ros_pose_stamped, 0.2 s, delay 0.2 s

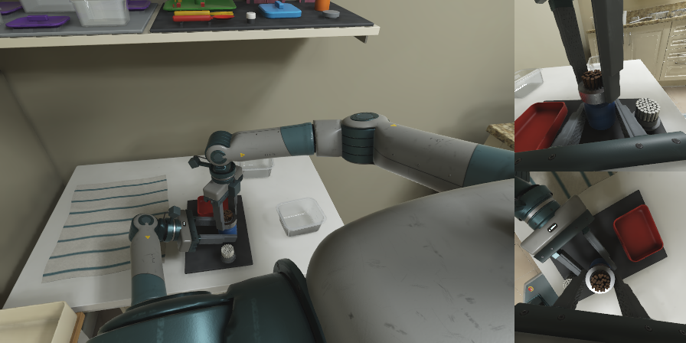R 610 143 92, 0 0 -100, 74 -67 0, 58. L 610 137 34, 8 -92 -37, -100 -9 0, 57. Camera 10 206 762, 75 -20 -63, -25 -97 1
right_pose: {position: {x: 0.6097, y: 0.1431, z: 0.0916}, orientation: {x: -0.914, y: -0.406, z: 0.001, w: 0.001}}
right_gripper: {position: 0.0580}
left_pose: {position: {x: 0.6104, y: 0.1371, z: 0.0340}, orientation: {x: 0.611, y: -0.559, z: 0.413, w: 0.379}}
left_gripper: {position: 0.0567}

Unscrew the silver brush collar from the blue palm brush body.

right_pose: {position: {x: 0.6093, y: 0.1431, z: 0.0892}, orientation: {x: -0.919, y: -0.394, z: 0.002, w: 0.001}}
right_gripper: {position: 0.0730}
left_pose: {position: {x: 0.6105, y: 0.1372, z: 0.0339}, orientation: {x: 0.611, y: -0.559, z: 0.413, w: 0.378}}
left_gripper: {position: 0.0468}
